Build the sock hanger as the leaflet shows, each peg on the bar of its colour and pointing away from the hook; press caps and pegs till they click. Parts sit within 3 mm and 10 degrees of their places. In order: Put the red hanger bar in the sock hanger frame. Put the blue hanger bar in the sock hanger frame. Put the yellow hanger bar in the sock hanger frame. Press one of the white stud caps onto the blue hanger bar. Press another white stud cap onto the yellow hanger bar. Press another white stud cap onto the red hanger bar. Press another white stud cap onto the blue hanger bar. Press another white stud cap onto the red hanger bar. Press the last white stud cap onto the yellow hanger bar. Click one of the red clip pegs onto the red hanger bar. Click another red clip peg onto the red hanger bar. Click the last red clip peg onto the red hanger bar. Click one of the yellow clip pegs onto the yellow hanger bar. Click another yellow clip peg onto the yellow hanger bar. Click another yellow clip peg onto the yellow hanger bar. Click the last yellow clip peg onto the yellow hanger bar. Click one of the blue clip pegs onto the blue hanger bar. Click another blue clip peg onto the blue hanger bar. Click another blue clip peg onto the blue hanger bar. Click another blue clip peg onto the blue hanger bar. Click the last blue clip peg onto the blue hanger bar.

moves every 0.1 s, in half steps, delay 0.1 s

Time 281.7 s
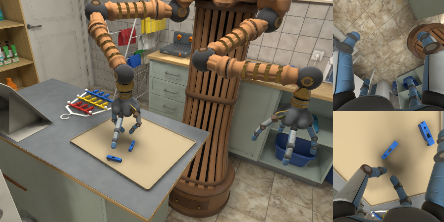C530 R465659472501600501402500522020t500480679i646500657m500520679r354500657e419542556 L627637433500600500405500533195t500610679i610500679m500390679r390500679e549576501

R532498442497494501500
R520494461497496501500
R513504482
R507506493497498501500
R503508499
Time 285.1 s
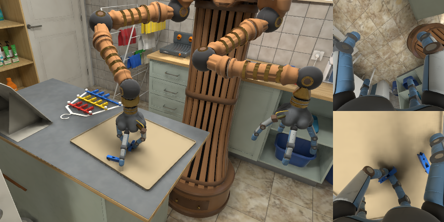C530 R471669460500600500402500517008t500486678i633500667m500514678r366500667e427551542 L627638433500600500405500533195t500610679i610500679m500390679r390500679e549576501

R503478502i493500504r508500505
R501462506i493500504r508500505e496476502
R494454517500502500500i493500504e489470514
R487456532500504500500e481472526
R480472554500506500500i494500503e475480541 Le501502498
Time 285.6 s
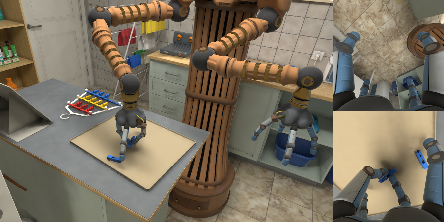C530 R470663461500600500402500518008t500486678i622500673m500514678r378500675e425546544 L627638433500600500405500533195t500610679i610500679m500390679r390500679e549575501

R471490574500508500500e471486555
R462496592500510500500 Le503496499
R459502607503510499500
R455496613502510501500
R454500620500512500500
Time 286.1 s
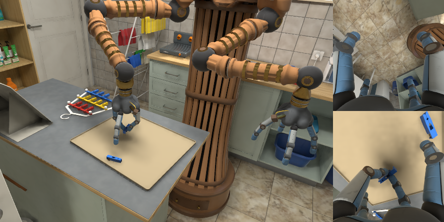C530 R461659482500600499403500525008t500486678i617500676m500514678r379500675e416539563 L627637433500600500405500533195t500610679i610500679m500390679r390500679e549575501

R451498620501512498500
R452500619503512499500e482482609
R452498619502512501500e490476607
R452498619502512501500e496476613
R452498619503512499500e502474614
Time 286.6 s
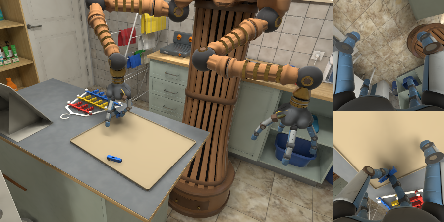C530 R447659515500600499407500536008t500486678i617500676m500514678r379500675e410534596 L627638433500600500405500533195t500610679i610500679m500390679r390500679e549576501

R451498620503512499500e510474612
R452498619500512500500e517468612
R454500620500512500500
R453498617503512499500
R455498609503510499500e532472588
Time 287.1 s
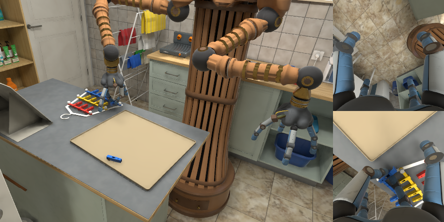C530 R434660548500600499412501547008t500486678i617500676m500514678r379500675e414526630 L627637433500600500405500533195t500610679i610500679m500390679r390500679e549576500

R461498596502510501500e532472574
R469498580502508501500e527478562
R480506558502506501500e518492539
R486514538e508502524
R492520521502502501500e500514507
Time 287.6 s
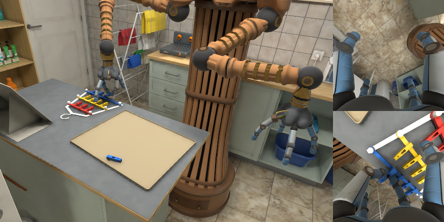C530 R424660572500600500416500554008t500486678i617500676m500514678r379500675e422520650 L627637433500600500405500533195t500610679i610500679m500390679r390500679e549576500

R498520511e496516500
R502516504e495518497
R503510499e494512494
hold
hold
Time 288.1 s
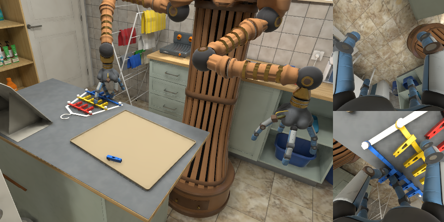C530 R422665575500600501416500555008t500486678i617500676m500514678r379500675e422524651 L627638433500600500405500533195t500610679i610500679m500390679r390500679e549576500

R503498502
hold
R502498501498500499500
hold
hold
hold
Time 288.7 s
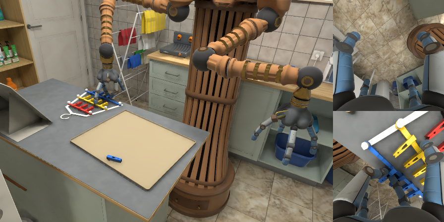C530 R422665575500600500416500555008t500486678i617500676m500514678r379500675e423524651 L627638433500600500405500533195t500610679i610500679m500390679r390500679e549576500

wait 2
R503504502500498500500
R506508501500496500500
R504510500
R502512501
R502512501
R503510502
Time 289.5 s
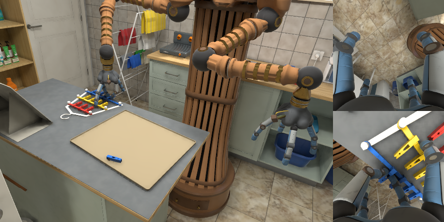C530 R423668575501600500415501553008t500486678i617500676m500514678r379500675e422526651 L627638433500600500405500533195t500610679i610500679m500390679r390500679e549576500

R503508502
R503508502
R502506501
R502506501
hold
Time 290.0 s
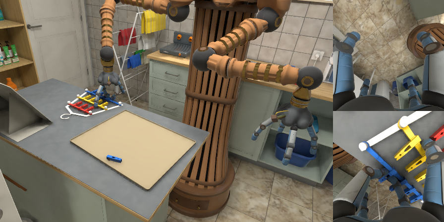C530 R423670575500600499415500553008t500486677i620500674m500514678r379500675e422528652 L627638433500600500405500533195t500610679i610500679m500390679r390500679e549576500

hold
R503502502t500510494m501483490
R503500502t500504498i499500501m500494497
R502498501t500499500i500501500m500501500
R502496501t500499500i499500500m500501500
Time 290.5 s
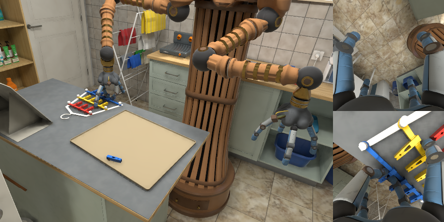C530 R423670575500600499415500553008t500486678i621500674m500514678r379500675e422528652 L627638433500600500405500533195t500610679i610500679m500390679r390500679e549576500

R503494502t500498500i499500500m500502500
R504490500t500498500m500502500
R503476499t500498499m500502499e498476492
R503460495500498500500t500499499
R506454483500492500500t500499500i506500497m500502500r494500497
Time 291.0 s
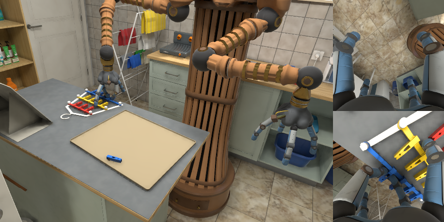C530 R423668575500600500415500553015t500483678i620500674m500517678r379500675e422525651 L627637433500600500405500533195t500610679i610500679m500390679r390500679e549576500

R512458470500486500500t500499501i513500493m500502501r486500491
R515474446500480500500t500498501i515500491m500502501r482500488
R519490425500472500500i514500491r486500489e469504429
R524498404500464500500t500499501i512500492r490500492e463512401
R527498389500458500500i509500493r495500496e463516385
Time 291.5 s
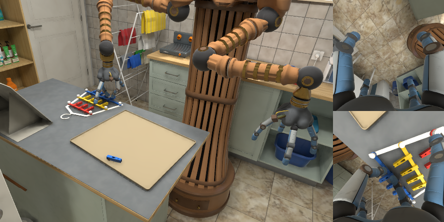C530 R425659563500600500408500539019t500481678i635500666m500519678r361500664e419520641 L627638433500600500405500533195t500610679i610500679m500390679r390500679e549576500

R530498380500454500500i506500495r497500497e468518378
R534498377499452502500r495500496e475520378
R534498377499452502500r495500496e483522376
R531496378500454500500i501500499r492500493e491522374
R531496375498454499500i501500499r495500495e499522377
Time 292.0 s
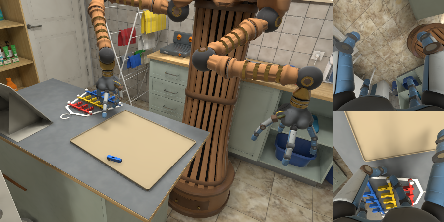C530 R433660530500600500400500496020t500480679i645500658m500520678r359500662e411524609 L627638433500600500405500533195t500610679i610500679m500390679r390500679e549576500

R531498375497452501500r498500498e505524383
R531498375497452501500e512528383
R532496376499452502500e518526388
R532498376499452502500e525530388
R532496376498454499500e531534390
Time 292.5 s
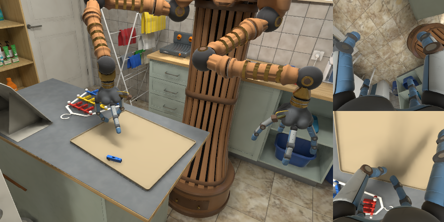C530 R441660495500600501412501452020t500480679i646500657m500520678r354500658e413530576 L627638433500600500405500533195t500610679i610500679m500390679r390500679e549576501

R532496376498454499500e536536393
R532498376497452501500e543538397
R529500381498454503500e545536401
R529498386497456501500e552536405
R525494400497462501500
